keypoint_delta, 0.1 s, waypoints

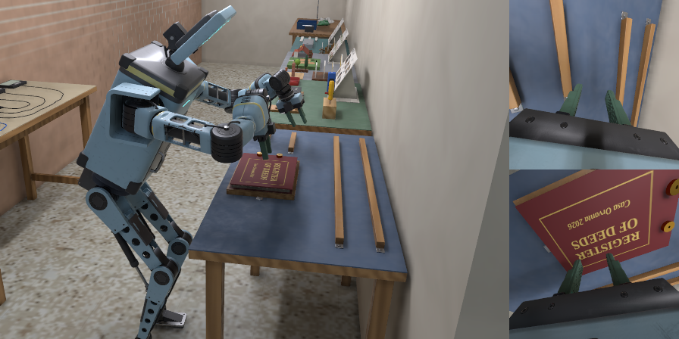R 69 650 1712, 22 98 3, 24 -9 97, 44. L 219 649 2106, 46 89 3, 83 -42 -36, 44. Base. Camera 778, 1 39 92, 100 -4 0

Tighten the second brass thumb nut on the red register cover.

R479490448506498502517494498 L499499500501500500501501500 B500500500
